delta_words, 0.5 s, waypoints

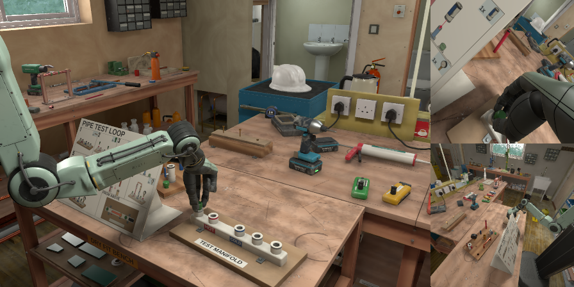R -59 567 964, 1 100 -9, 32 8 94, 12, tips 19 37 148, 31 67 149, 8 69 149, -13 52 67. Base. Camera 1516, -1 37 93, 100 2 0

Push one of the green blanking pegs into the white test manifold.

R down 12 tipleft 1 close 11t505538484i496483492m498483492r500500501 B500500500
